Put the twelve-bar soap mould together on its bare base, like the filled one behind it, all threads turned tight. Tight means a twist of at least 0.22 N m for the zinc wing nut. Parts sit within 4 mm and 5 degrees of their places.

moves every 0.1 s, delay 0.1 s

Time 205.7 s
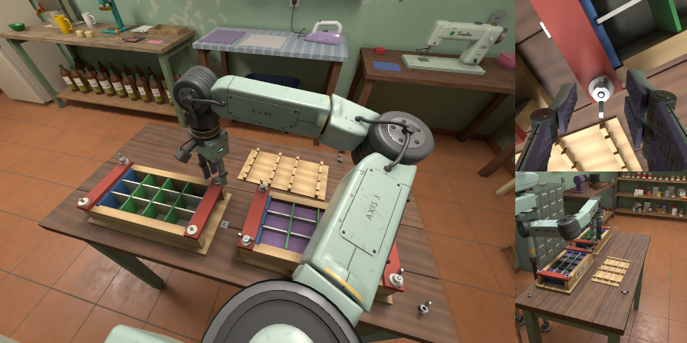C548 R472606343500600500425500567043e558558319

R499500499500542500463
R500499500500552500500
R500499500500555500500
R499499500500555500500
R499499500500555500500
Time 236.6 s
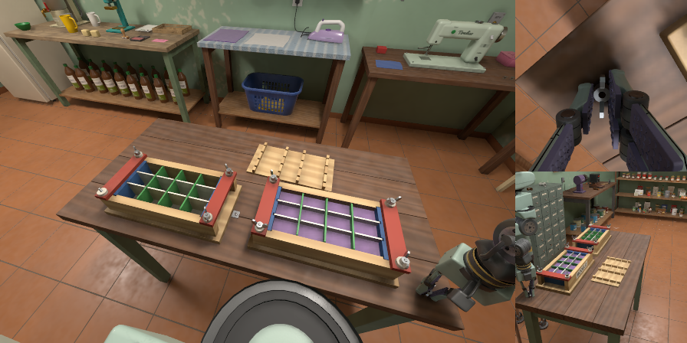C548 R601631279500600500439500579013e578571192

hold
hold
hold
hold
R500487500
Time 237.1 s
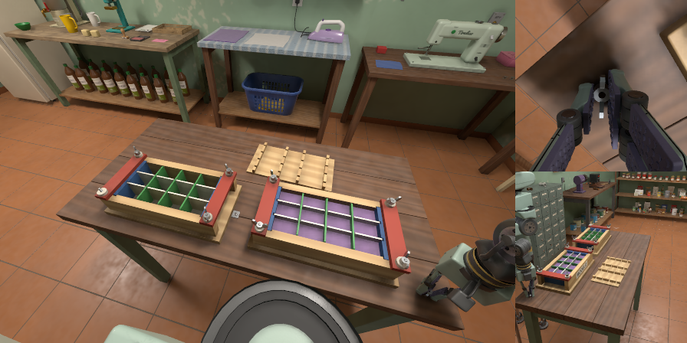C548 R601631279500600500439500579012e578571192

R500472500
R499457500
R497448500
R489446503
R479449506
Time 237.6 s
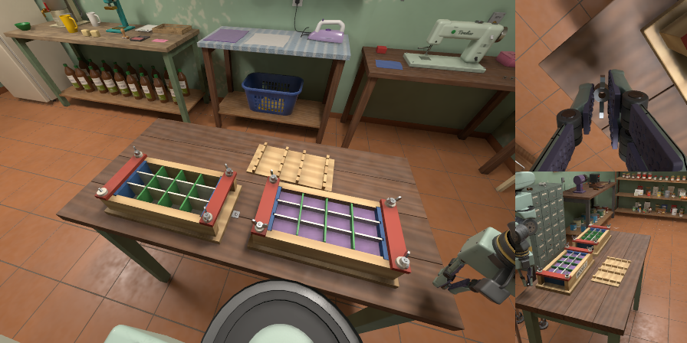C548 R600611280500600500439500579012e577563193

R466460510
R456472512
R449485514500499501500e500483507
R445494515e501484510
R445499515e503485513
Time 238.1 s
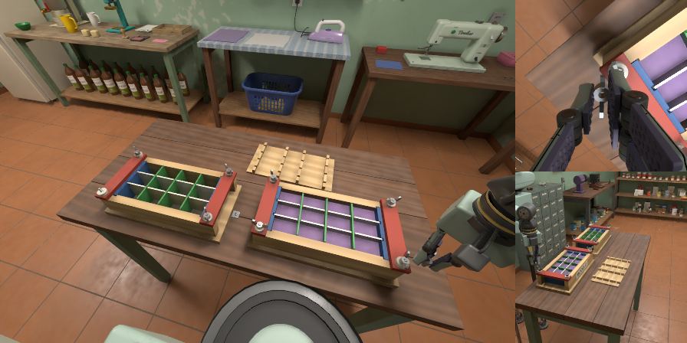C548 R579595285501600500438501579012e576551196

R444501515e505484517
R444501516e507482522
R443501516e513489530
R444501515500499501500e517494538
R444501515e520497546
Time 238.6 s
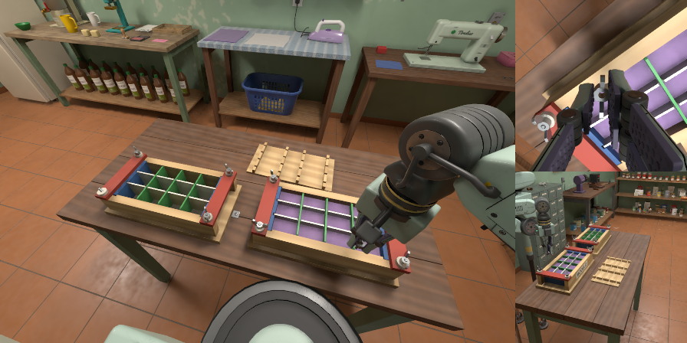C548 R550595293501600500438501579012e579542207

R444501515e523502558
R444501515e520501566
R444501515e514500574
R444501515e509503583
R442501516e502506591
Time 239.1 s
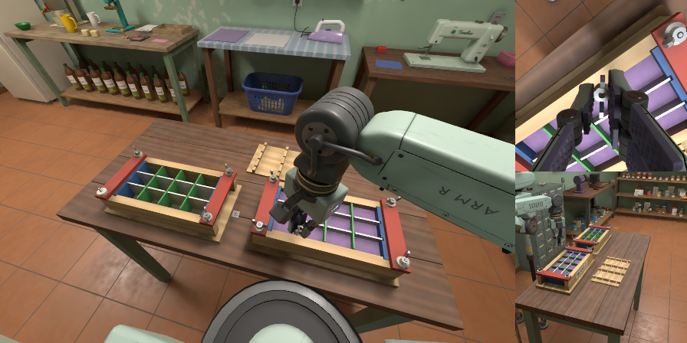C548 R521595301501600500438501578012e588540238

R443501516e490505591
R443501515500499501500e479502587
R444500515e471505584
R444500515e463506579
R444501515e457508571
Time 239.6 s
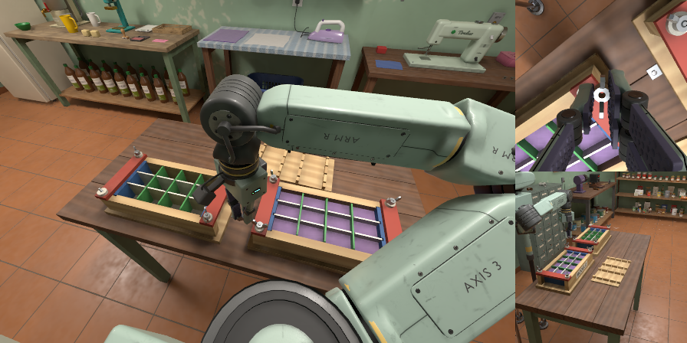C548 R491595308501600499437501578012e580541284

R444501515e453503560
R444500515e449506555
R444500516e447503546
R444501516
R444501516e445501532
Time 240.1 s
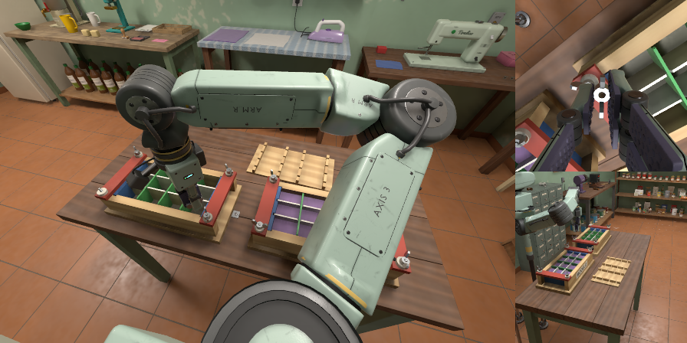C548 R462595316501600499437501578012e554543316

R445500515501499501500e445510531
R444501515e445508525
R444501515
R443501516
R445501516
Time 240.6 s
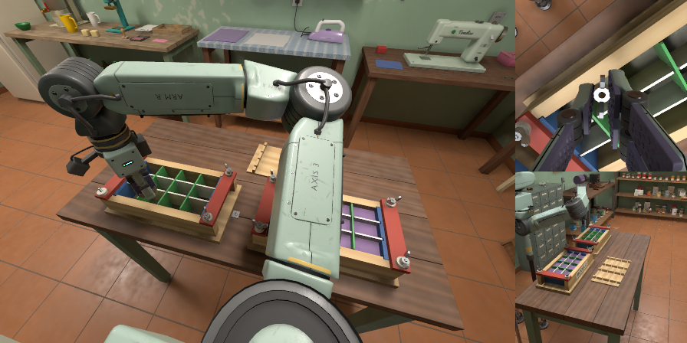C548 R433595323501600499436501577012e524544329

R444502516
R444504516500499501500
R445507516
R448509516
R460513512
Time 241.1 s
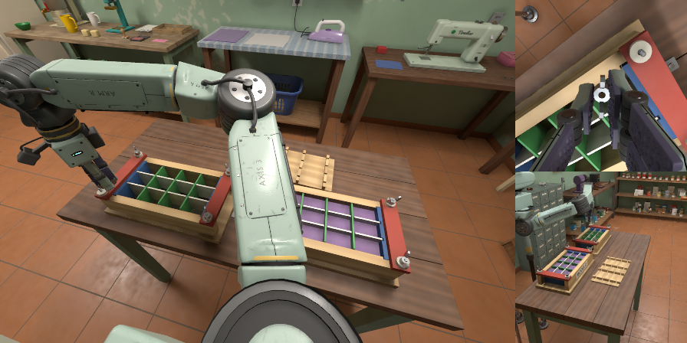C548 R404597331501600498436502576012e496546331

R474514508
R487510505
hold
R500501501
hold
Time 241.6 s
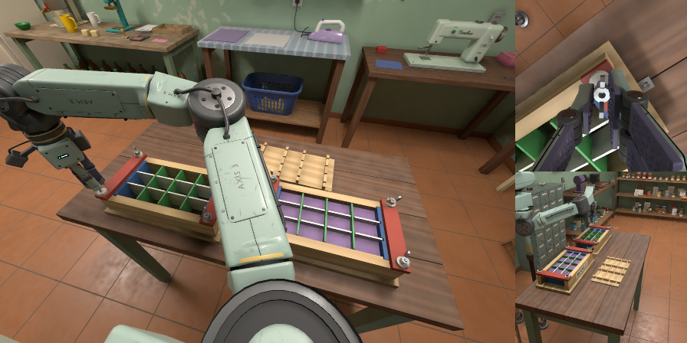C548 R394602334500600499436501576012e484549330

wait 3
R500502499
R500504499
R500506500
R501506500
R501507500
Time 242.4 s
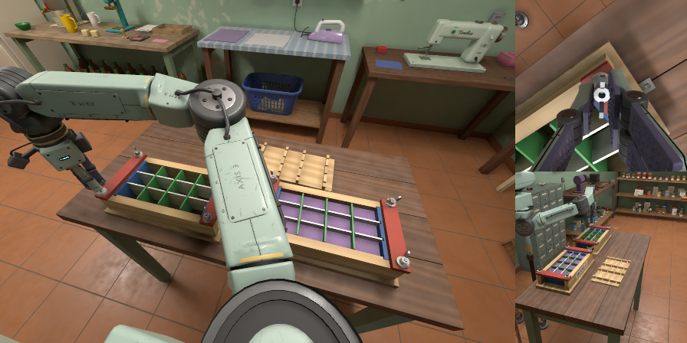C548 R394603334500600499436501576012e484550330

R500505500
R500503501
hold
hold
R500503501500523499500
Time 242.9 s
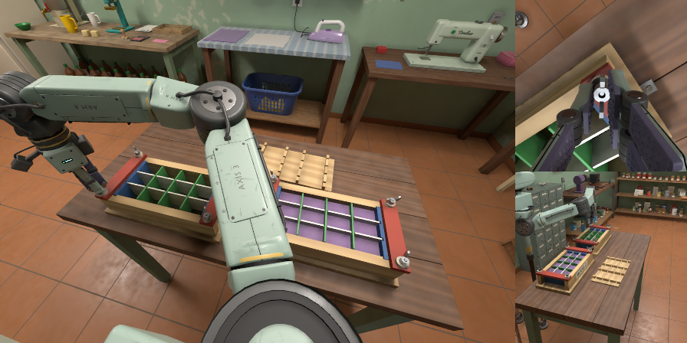C548 R394605334500600499436501576012e484551331

R500503501500546499500
R500503501500556500500
R500503501500557500500
R500503501500557499500
R500503501500553499532e500495498
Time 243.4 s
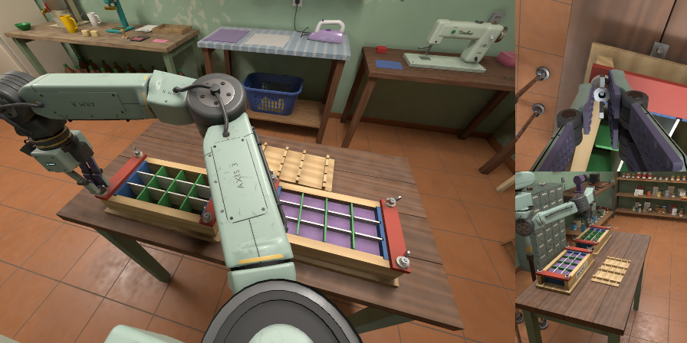C548 R394605334500600499512501599012e484547330

R500503501500534500500
R500502501500513500500
hold
hold
hold
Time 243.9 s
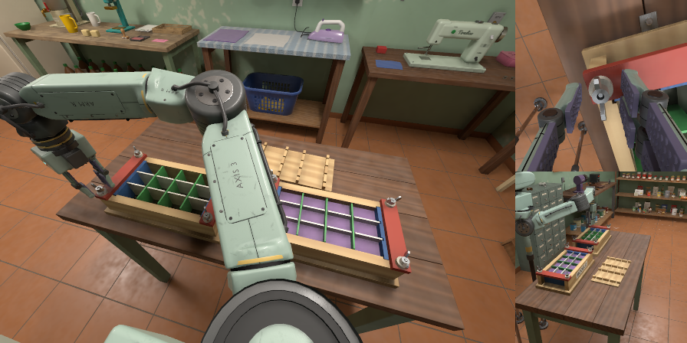C548 R394605334500600499550501586040e484546329

R499500501
R494500510501496500500
R490500519501491500500
R493501524501489500500
R500501524500488500500
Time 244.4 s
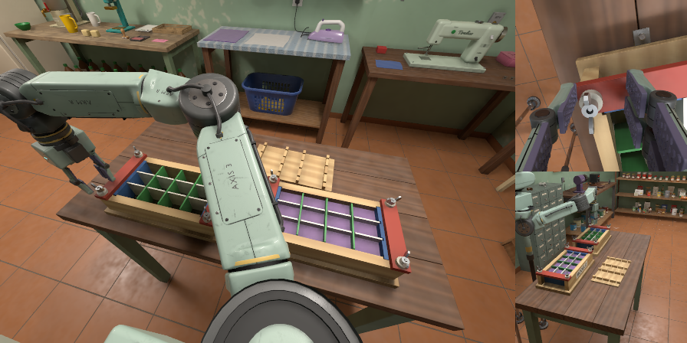C548 R391605339500600500543500590044e482547329

R509500521500488500500
R516500516501489500500
R520500507501489500500
R520499497500489500500
R516499488500488500500
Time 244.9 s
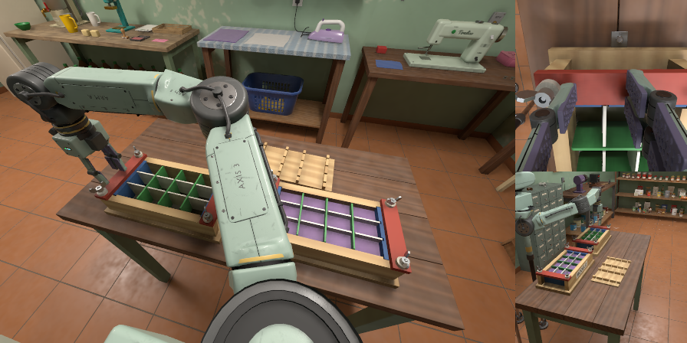C548 R397605346500600500524500597044e485549330

R509500481500488500500
R499500477500488499500
R491500478500489499500
R482500482500489500500
R476500488499488500500
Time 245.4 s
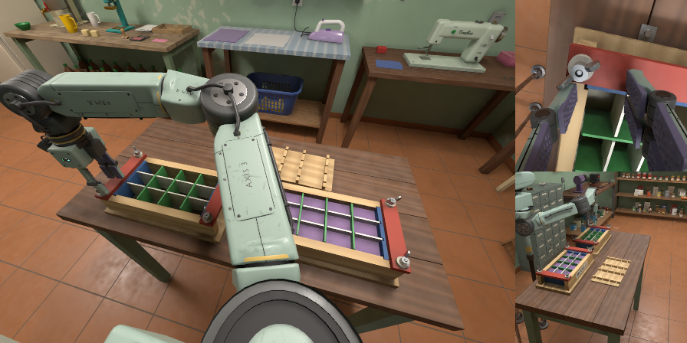C548 R398605337500600500502500600044e489548331

R474500499499489500500
R475500507500489500500
R482501516500489500500
R489500521500488501500
R499500523501489501500
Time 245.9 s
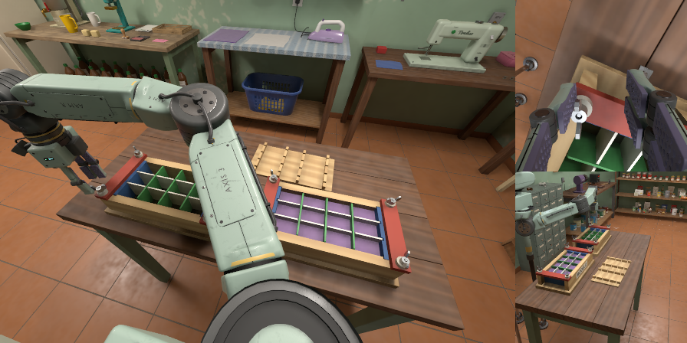C548 R387605339501600499482501598045e477551328

R507500522501489501500
R515500514500489500500
R519500506500489500500
R520500495501489500500
R516500486500488500500
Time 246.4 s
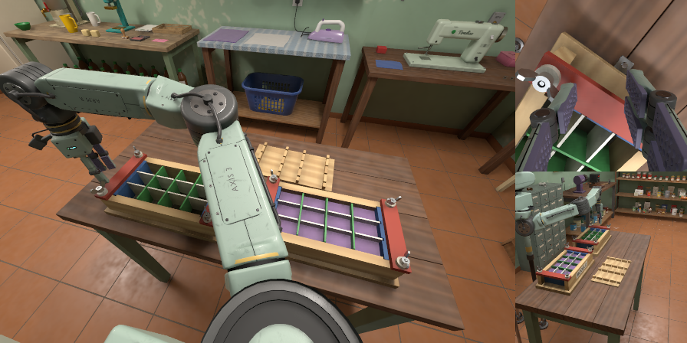C548 R393605346500600500462500592044e480552330

R510500480500488500500
R503500477500489499500
R492500476500489499500
R483500479499488500500
R477500486499488500500
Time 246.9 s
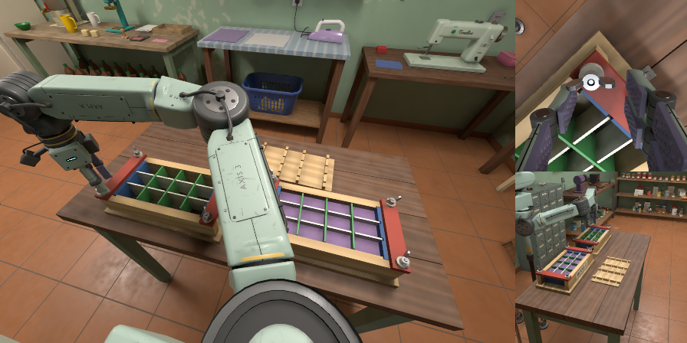C548 R394605336500600501443499582044e485551331

R475500495499489500500
R477500505500489500500
R481500514500489500500
R488500520500489501500
R497500521500489501500
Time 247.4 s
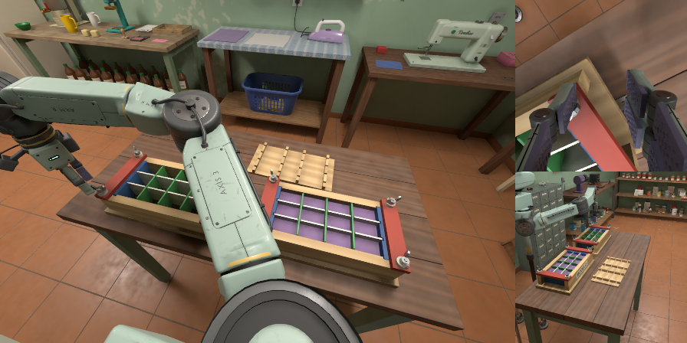C548 R383605337501600500427501569045e473553328

R508500519501489501500
R515500514501489500500
R520500505500488500500
R521500496500488500500
R519500487500489500500
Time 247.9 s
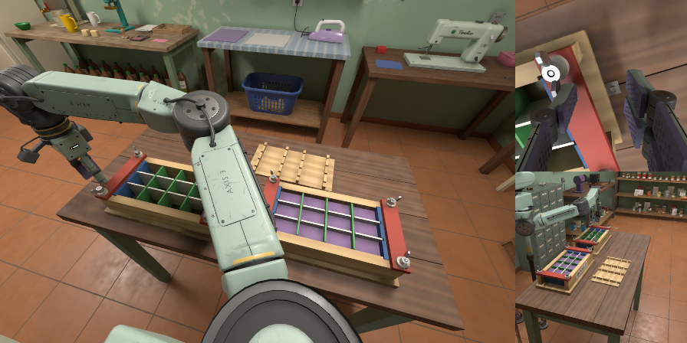C548 R389605343500600500415500552044e477554329

R514500480500489500500
R504500475500489500500
R495500474500488499500
R486500478500488499500
R480500484499489500500
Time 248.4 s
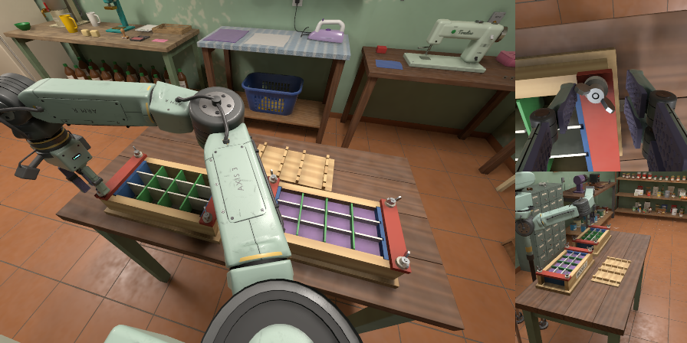C548 R392605333500600501406500533045e483553331

R477500494499489500500
R477500503500489500500
R481500511500489500500
R488500517500489501500
R499500521500489501500
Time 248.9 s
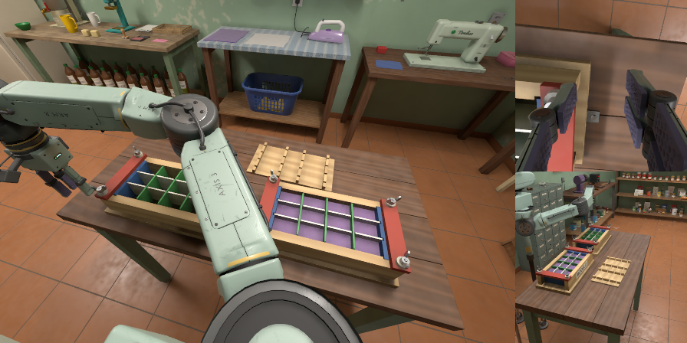C548 R382605333501600500401501513045e471555328

R508500520501489500500
R516500514501488500500
R521500506500488500500
R523500497500489500500
R522500489500489500500
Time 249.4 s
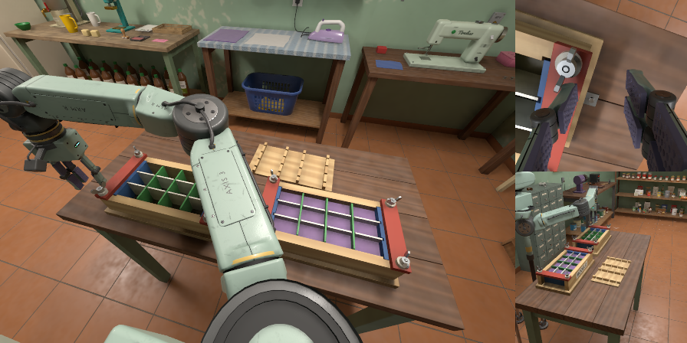C548 R388605339500600500400500492044e475556329

R515500480500489500500
R507499475500489500500
R498500473500488499500
R492500478499489499500
R498501490499493500500
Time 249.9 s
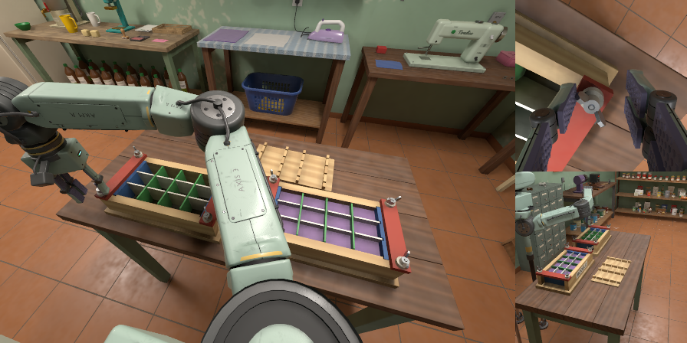C548 R392605328500600501404500471045e482555331

R508501505
R510501518
R505501522
R501501515
hold
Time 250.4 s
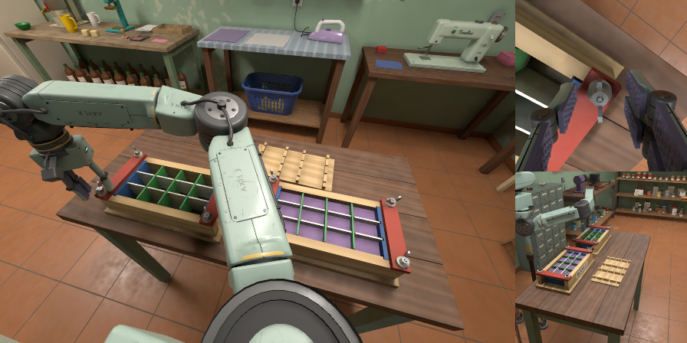C548 R394606334500600500405500468044e484556332

hold
hold
R500500500500500500460
R500500499500504500460
R500500499500522500460
R500500499500542500462
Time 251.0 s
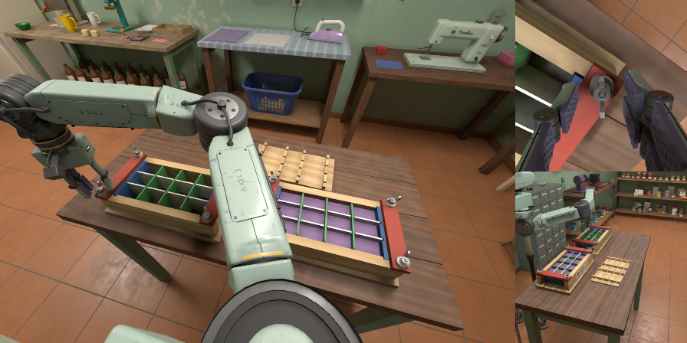C548 R394606334500600500405500470038e484556332

R500500500500553500500
R500500500500555500500
R500500500500557500500
R499499500500555500500
R499499500500556500500
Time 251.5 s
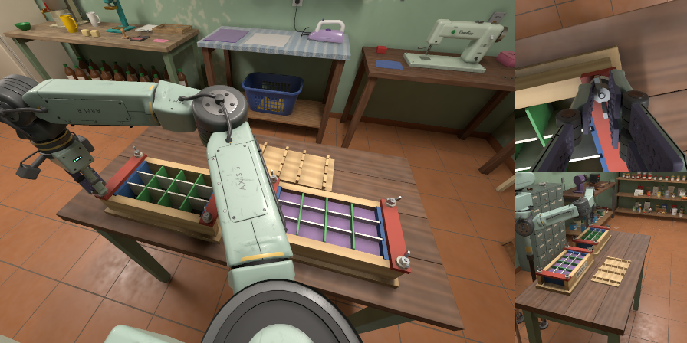C548 R394606334500600500417500555013e484552331

R499499500500556500500
R499499500500556500500
R499499500500553500500
R500499500500534501500
R500499500501515501500
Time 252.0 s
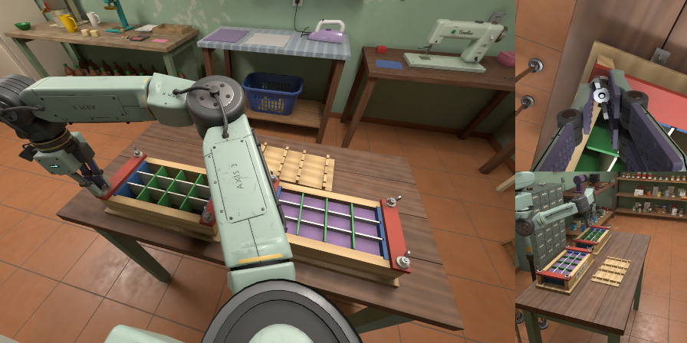C548 R394606333501600499499501600012e484548330

hold
hold
hold
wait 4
R500498500500502500520
hold
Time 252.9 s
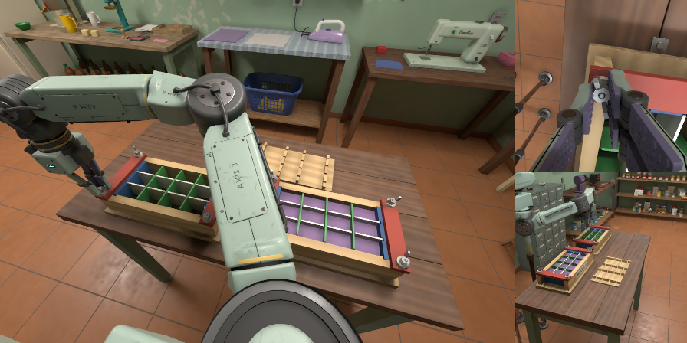C548 R394606333500600500510500599012e484547329

hold
hold
R500501500
hold
hold
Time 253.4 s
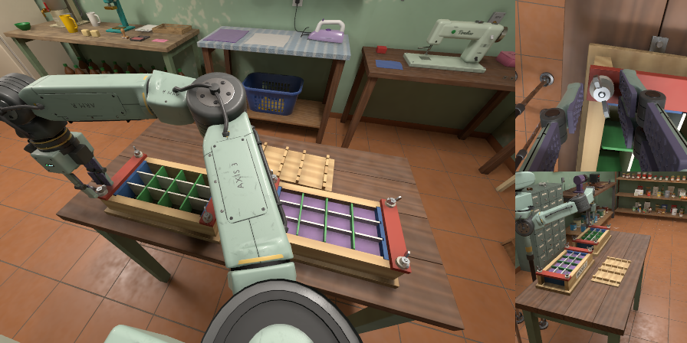C548 R394606333500600500512500599032e484547329

hold
hold
hold
R500501500
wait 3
R500487500
R501472499500500500505
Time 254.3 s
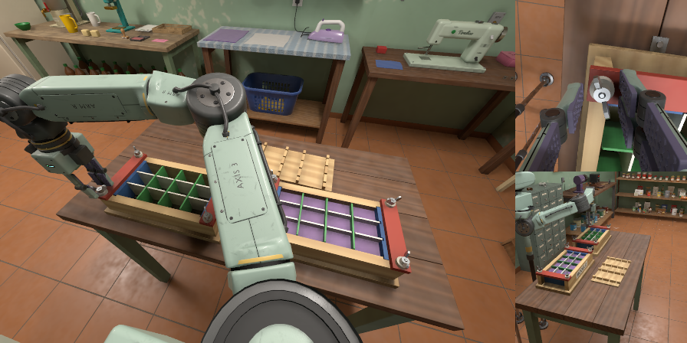C548 R394606333500600500512500599032e484547329

R504456497
R509451493500499500526
R520459484e515491500
R529473477500500499529e525495503
R528492479e526498504
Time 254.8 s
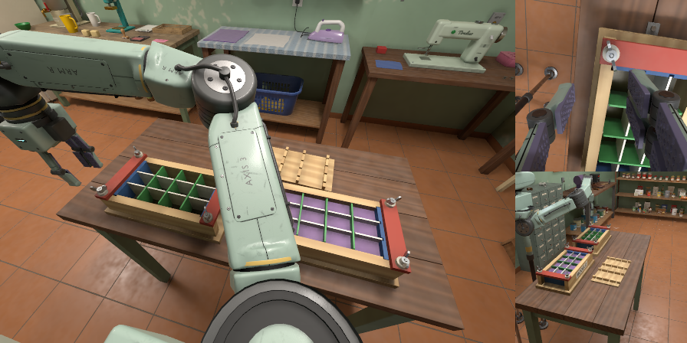C548 R400585329500600500511500599052e488539327

R521505484
R511508491
hold
R500501499500500500500
hold
